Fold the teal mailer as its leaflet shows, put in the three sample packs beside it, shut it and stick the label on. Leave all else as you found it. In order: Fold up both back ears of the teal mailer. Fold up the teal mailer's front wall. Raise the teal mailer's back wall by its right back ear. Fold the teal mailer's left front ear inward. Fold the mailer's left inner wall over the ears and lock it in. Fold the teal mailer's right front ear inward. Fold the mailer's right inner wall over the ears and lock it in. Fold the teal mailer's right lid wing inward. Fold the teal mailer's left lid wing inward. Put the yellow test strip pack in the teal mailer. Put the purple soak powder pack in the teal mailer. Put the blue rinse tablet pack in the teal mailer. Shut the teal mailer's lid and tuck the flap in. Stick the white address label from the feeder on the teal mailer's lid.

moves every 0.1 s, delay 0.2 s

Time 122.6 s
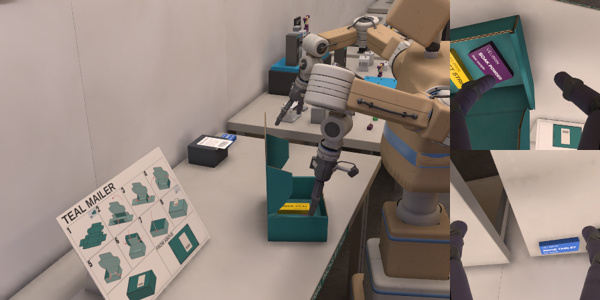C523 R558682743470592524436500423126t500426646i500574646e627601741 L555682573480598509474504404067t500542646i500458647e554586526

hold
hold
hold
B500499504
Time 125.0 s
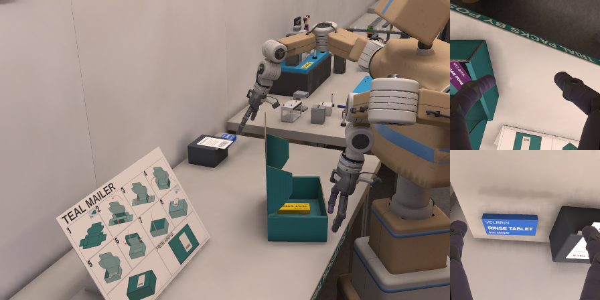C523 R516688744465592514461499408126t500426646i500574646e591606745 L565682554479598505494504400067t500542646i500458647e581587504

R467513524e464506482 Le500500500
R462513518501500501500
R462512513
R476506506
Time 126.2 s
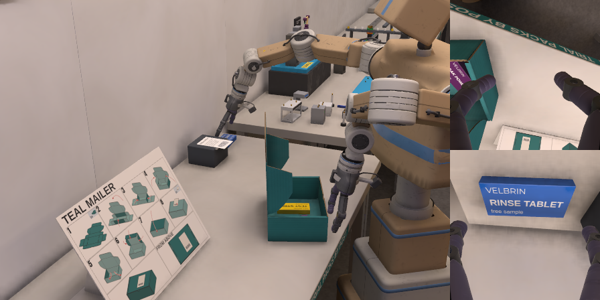C523 R496696757464592515461500408126t500426646i500574646e571610732 L565682554479598505494504400067t500542646i500458647e581587504

hold
hold
R502515498
R502531498
R501532498
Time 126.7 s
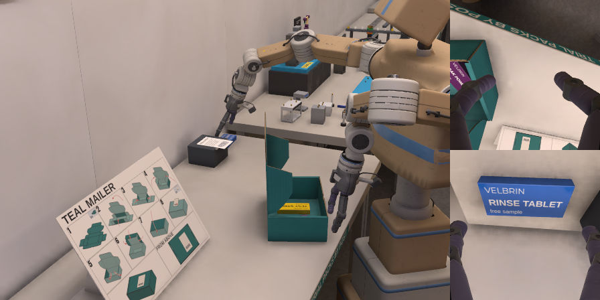C523 R496696757464592515461500408126t500426646i500574646e571610732 L565682554479598505494504400067t500542646i500458647e581587504

R501523499
R502512499
hold
hold
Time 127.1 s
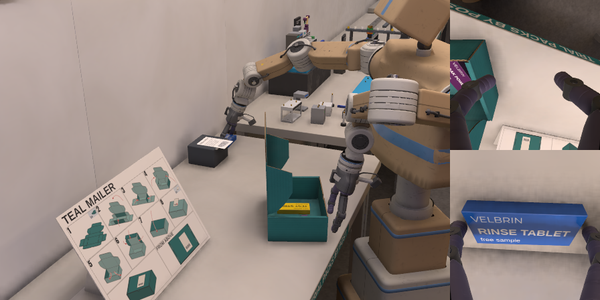C523 R496710756464592515461500408126t500426646i500574646e568619729 L565682554479598505494504400067t500542646i500458647e581587504

Rt500505500i500494500
hold
Rt500504500i500495500
Rt500503500i500495500
Rt500503500i500495500
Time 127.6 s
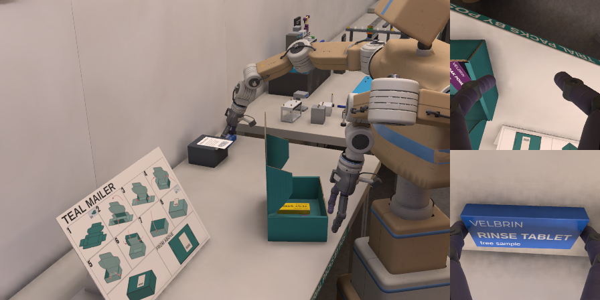C523 R496710756464592515461500408122t500430646i500569647e568619729 L565682554479598505494504400067t500542646i500458647e581587504

Rt500503500i500495500
Rt500501501i500496502
Rt500506502i500490503
Rt500510503i500483504
Ri500484503
Rt500511502i500484502
hold
hold
Ri500484502
hold
hold
R502497499
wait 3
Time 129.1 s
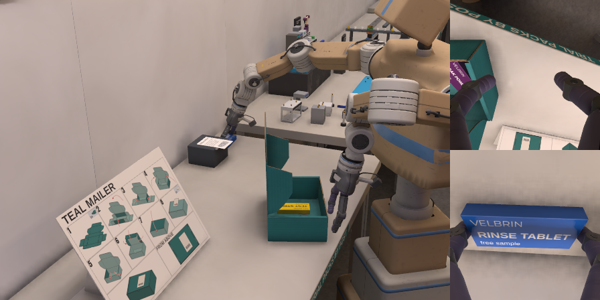C523 R496710756464592515461500408114t500433647i500564647e569619729 L565682554479598505494504400067t500542646i500458647e581587504

R502479499
R505461498
R518457492
R531461485
R539466480
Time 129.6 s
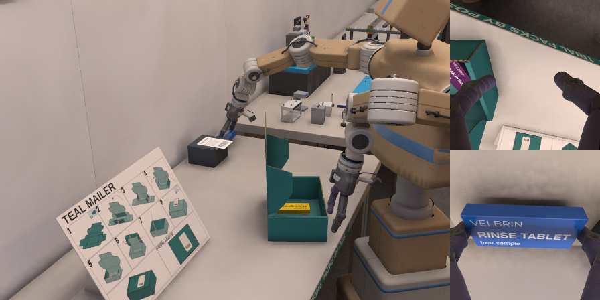C523 R496702756464592515461500408114t500433647i500564647e571614732 L565682554479598505494504400067t500542646i500458647e581587504

R540471475500499499500
R538477467499498497500
R534483460499497496500
R529490454498496495500e505495500
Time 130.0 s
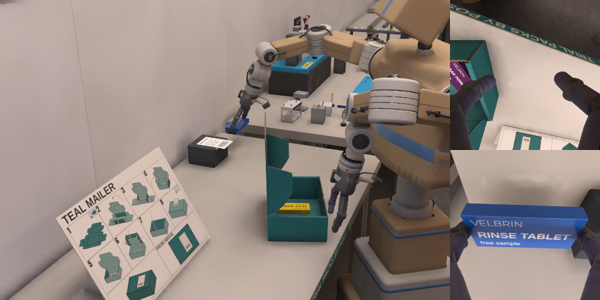C523 R513687748464592515462500408114t500433647i500564647e591608745 L565682554479598505494504400067t500542646i500458647e581587504

R525495450498496494500e495493498
R523496450498496494500e488493495
R522497450498495494500e484493493 L501499499500501500500t500506500i500494500
R522497449498495494500e480492491 L499499500500508501500t500516500i500485500
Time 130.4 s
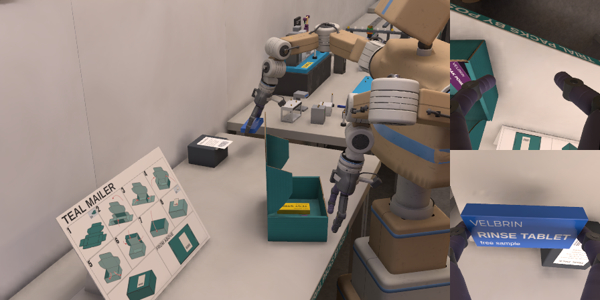C523 R524684731468594512466501406114t500433647i500564647e592606745 L565682554479598505494504400067t500542646i500458647e581587504

R523497448498496494500e476490488 L496499500501515501500
R523497447498496494500e472486484 L494500500501519501500i500490500
R523497448498495494500e470483480 L494500499501520502500
R523498448497495494500e469478475 L495499500501520502500
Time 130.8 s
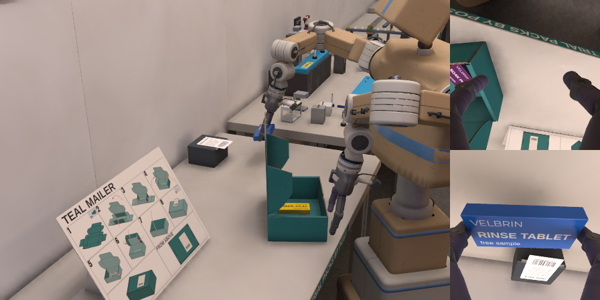C523 R533683711475596509473502404114t500433647i500564647e585603742 L564682554480598508483504401091t500555646i500447647e582588502

R523498448497496494500e467478470 L495499500501520502500
R523497449498496494500e466482466 L494499501501519501500
R524497448498495494500e466486461 L494500500501519501500
R523498449498495494500e468489458 L494500500501519502500
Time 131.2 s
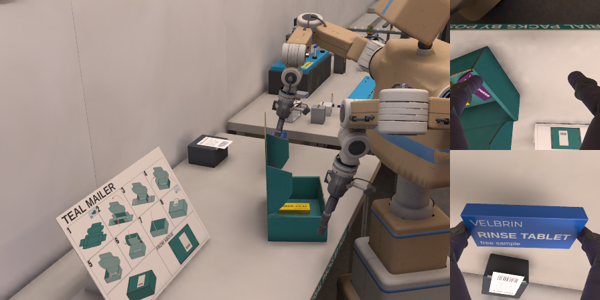C523 R544683687482598505480501402114t500433647i500564647e569593728 L560682554481597515452505412098t500557646i500443647e585590496

R523498448498495494500e470490455 L494499500501520502500
R520498448498495494500e474492453 L494499501501519501500
R517497448498493495500 L494499501501519501500
R514498446499492496500 L494499501501520502500
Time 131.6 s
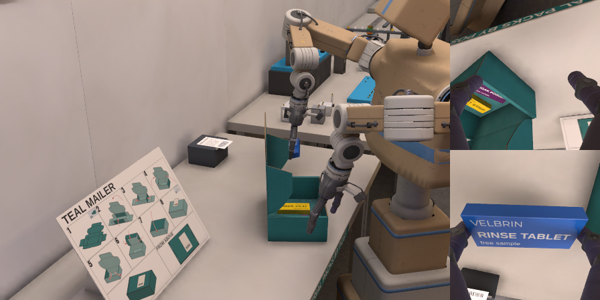C523 R553682668489599503486501401114t500433647i500564647e559589713 L558682555484597521432504427098t500557646i500443647e586592494

R510499446499491497500 L494499501501519502500
R505499445499490498500 L494500501501519502500
R499499446499490500500 L494500501501520502500
R491500450499490504500e498500453 L494499501501519502500
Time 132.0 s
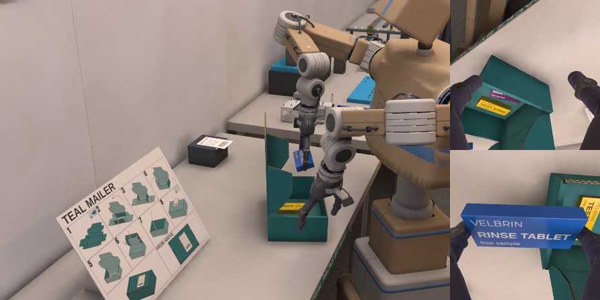C523 R560682643495600501499501400114t500433647i500564647e551587684 L554682555490596527412504453098t500557646i500443647e586593493

R484501451498491507500e501500456 L494499502500519501500
R478502453498492509500e503502459 L494499502500519501500
R476505457498493511500 L493499502501520502500
R480516468497493513500 L494499502501520502500
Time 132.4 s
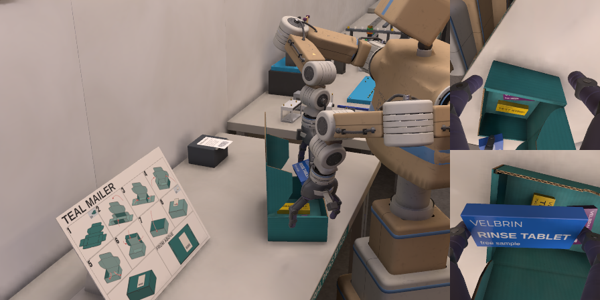C523 R556682623490600499511501401114t500433647i500564647e551587669 L552683555495595529403502476098t500557646i500443647e585593494

R486529480497494515500 L495499503500518501500
R490535491497496516500 L497499503500511501500
R494535499497498514500
R498530502498499508500 L501498501
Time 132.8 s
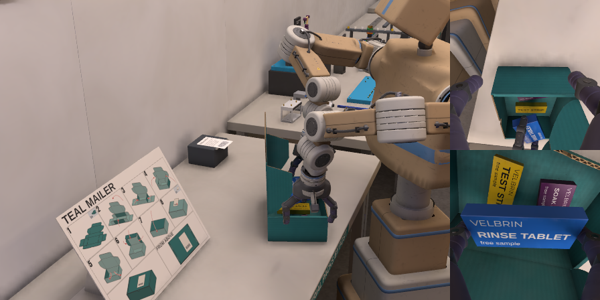C523 R548690608474596495521500402114t500433647i500564647e553593654 L549683556502595531400501505098t500557646i500443647e583593498

R500524503
R500512503
hold
L501499501
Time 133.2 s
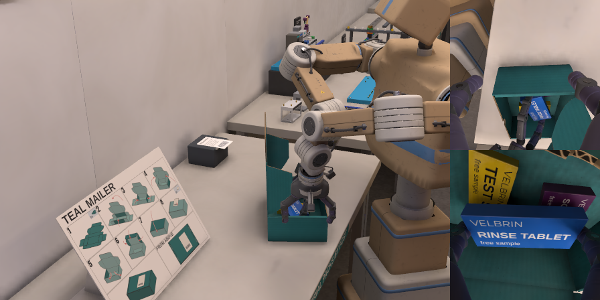C523 R546703607463592492523500403114t500433647i500564647e553604649 L549683556502595531400500508098t500557646i500443647e583593498

hold
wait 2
R501499502
R501500504 L501498502
hold
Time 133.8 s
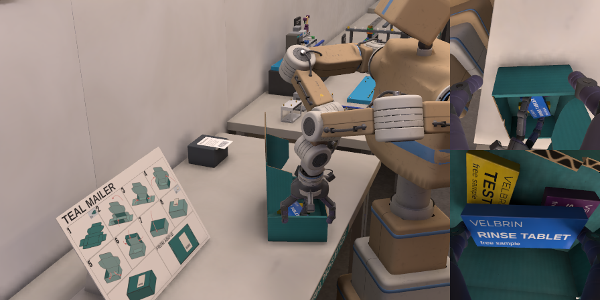C523 R546704607462592491523500403114t500433647i500564647e553605649 L548683556502595531400500508098t500557646i500443647e583593498

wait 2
Rt500507502i500489502
Rt500502501i500497501
Rt500499500i500501500
Rt500497500i500503500
Rt500495500i500505500
Rt500494500i500508500
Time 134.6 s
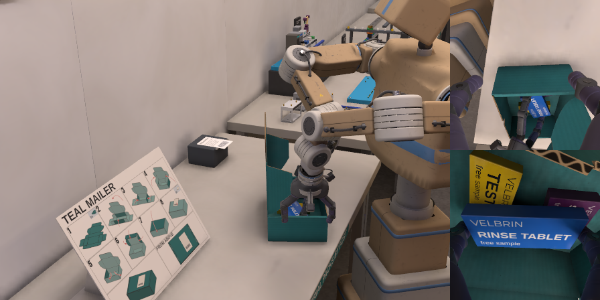C523 R546705608462592491523500403117t500432647i500566647e553605649 L548683556502595531400500508098t500557646i500443647e582593498

Ri500506500
hold
R500495501
R500481501
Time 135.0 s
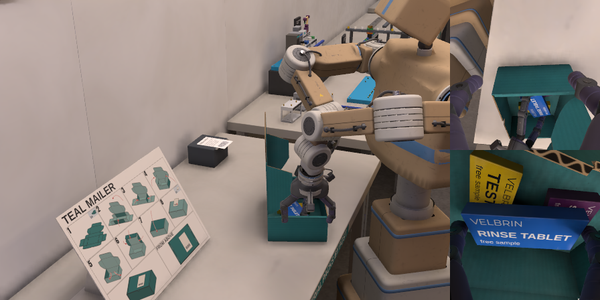C523 R546705608462592491523500403126t500426647i500574647e553605649 L548683556502595531400500508098t500557646i500443647e582593498

R501466501
R501459501
R501463501
R501477501
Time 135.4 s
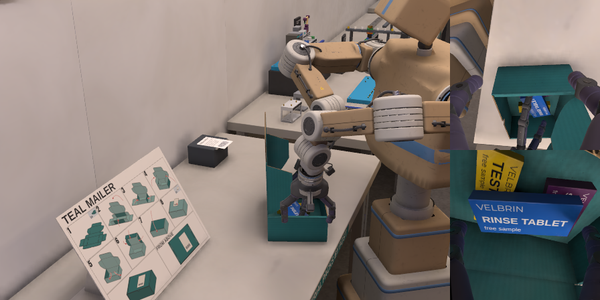C523 R546695608462592491523500403126t500425647i500574647e553597651 L548683556502595531400500508098t500557646i500443647e582593498

hold
hold
hold
R504490511494504497500t500507500i500492500 L502498524
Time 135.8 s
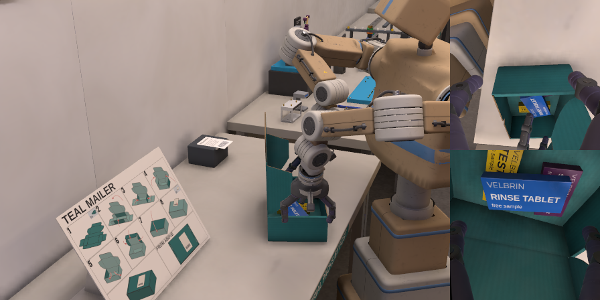C523 R546688608462592491523500403126t500425647i500574647e553593652 L548683556502595531400500508098t500557646i500443647e582593498

R508482521488508494500t500512500i500488500 L502499546
R509478527485510492500t500510499i500489499 L499507551e480505537
R509479526485509491500t500508499i500490499 L497514541
R509479524485509491500t500506499i500489499 L498512522
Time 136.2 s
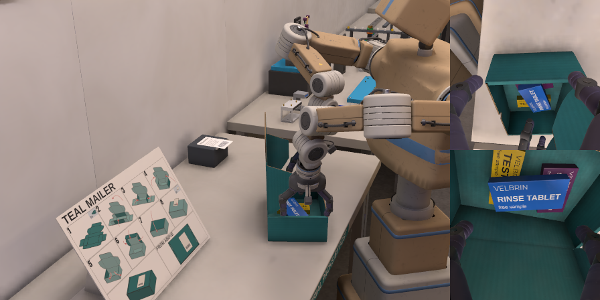C523 R548683613467593484516489402113t500435647i500565647e551591661 L548683568503595531400500508098t500557646i500443647e578593504

R509479523486509491500t500506500i500488500
R510479523486510491500t500506500i500487500
R510479523486510491500t500507500i500487500e518502564
R510479524486509492500t500508500i500488500
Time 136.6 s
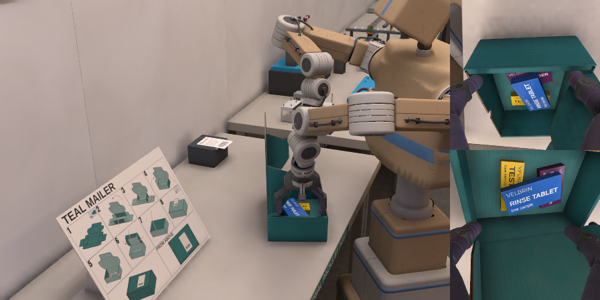C523 R551674623476592468499467406092t500443646i500552646e551589688 L547688576503595531400500508098t500557646i500443647e574596513

R509481521487508492500t500508500i500488500e529502556
R510489511491504493500t500508500i500488500e526479529
R506493507494503495500t500508500i500488500e527449504
R498492508496504498500t500508500i500488500e526447495
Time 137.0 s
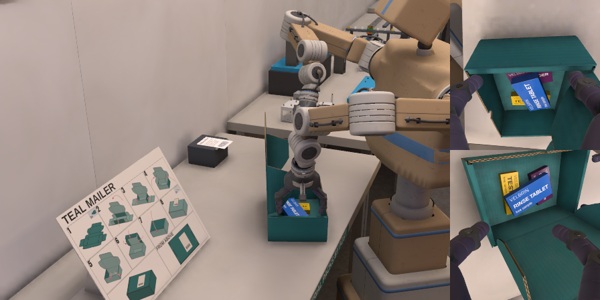C523 R555667632482586453482450415068t500452646i500537646e560590714 L547688576502595531400500508098t500557646i500443647e574596513

R496491509496504498500t500511500i500495500e522464498
R498492508496503498500t500512500i500495500e516481501
R499493507496503498500t500512500
R500494506496503497500t500502500i500498500
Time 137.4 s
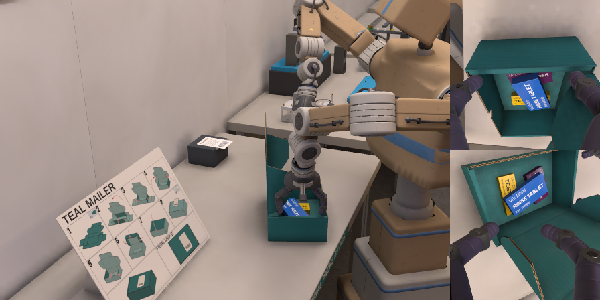C523 R554663636483584448476445420043t500466646i500526646e572569715 L547687576502595531400500508098t500557646i500443647e574596513

R501491510494504496500t500506498i500488497
R500485517491507494500t500505500i500499500e526530544
R498481521487509493500t500509498i500490497e534543551
R495480521485509492500t500502501i500505502e535549545
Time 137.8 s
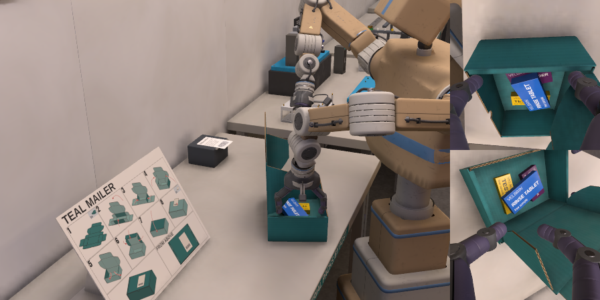C523 R554660639485580443469441426030t500473645i500519645e576572722 L547688576502595531400500508098t500557646i500443647e574596513

R490481518486509492500e529546533
R485483514487510492500i500506502e520538519
R481485508487510491500e511528512
R478487504486510491500e504520505
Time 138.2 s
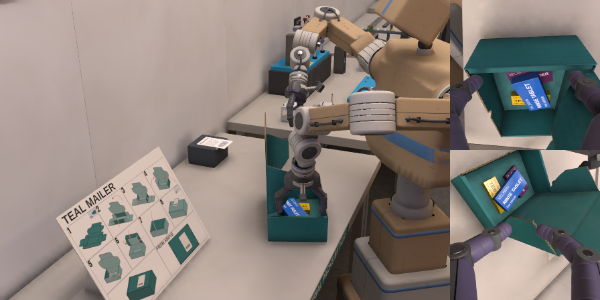C523 R550652647485569429452432445028t500476646i500521647e590592742 L547687576502595531400500508098t500557646i500443647e574596513

R476489501486510492500e500513503
R474489498485510493500e495509498
R473490497485509492500e491509498
R472490496486510492500e489509497
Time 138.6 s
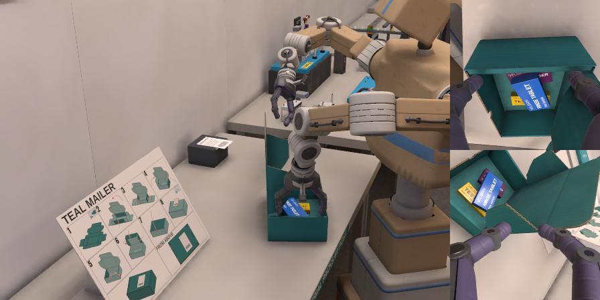C523 R538647648482554418434431470030t500476646i500523647e593602745 L547687576502595531400500508098t500557646i500443647e574596513

R478492497489508494500e491505497
Re495502497
R499498498498501500500
hold
